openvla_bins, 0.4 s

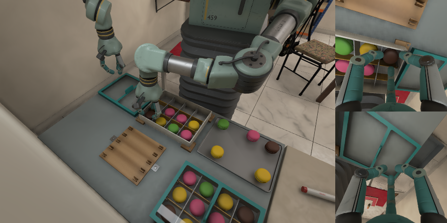R -224 -183 743, 2 66 75, -80 -44 41, 21, tips 0 -19 147, 16 9 146, -16 9 147. L -71 0 675, -6 67 74, -98 9 -15, 41, tips 0 29 146, 25 -14 147, -24 -14 147. Base. Camera 553, -2 -66 -75

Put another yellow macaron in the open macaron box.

128 128 128 128 128 128 39 128 128 128 128 128 128 128 128 128 128 125 124 128 128 128 80 128 128 128 128 128 128 127 128 128 128 128 128
